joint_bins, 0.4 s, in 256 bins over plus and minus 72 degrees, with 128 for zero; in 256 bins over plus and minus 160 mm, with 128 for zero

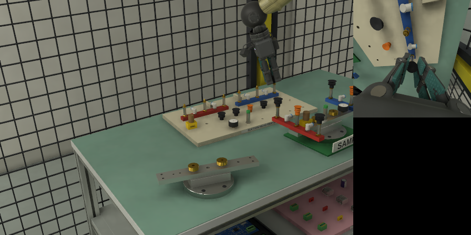R joints 120 31 26 81 -53 -70 -11, 809 -388 87, -23 -16 -96, 57 -82 0, 21. Torso joints 643. Base. Camera 299 936 570, 53 -75 -41, -83 -55 -7

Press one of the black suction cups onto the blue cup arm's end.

128 128 128 127 128 128 127 0 128 128 128 128
